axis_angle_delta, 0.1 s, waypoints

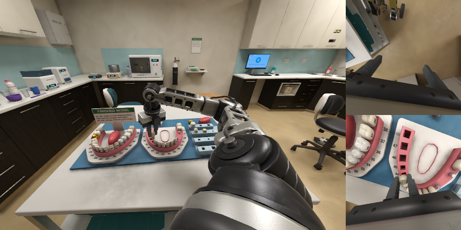R 408 -407 950, 13 -5 -99, -35 -94 0, 21. L 377 298 1240, 0 0 -100, 0 100 0, 110. Base. Head -58 28. Camera 88 -77 1288, 47 -75 -47, -85 -53 0

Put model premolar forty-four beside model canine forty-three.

right position: -0.1 0.0 -1.4; gripper: 0.0
left position: 0.0 0.1 0.0
base: 0.0 0.0 0.0
head: 0.1 0.0
